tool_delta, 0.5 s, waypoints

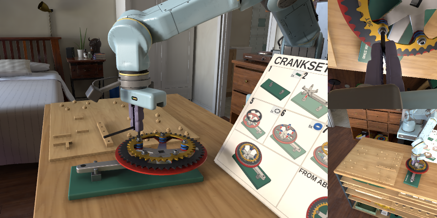R -60 212 583, 2 100 0, 71 -1 -70, 4. Base. Camera 1156, 0 29 96, 100 -1 0

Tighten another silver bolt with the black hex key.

R502498498499499574496 B500500500
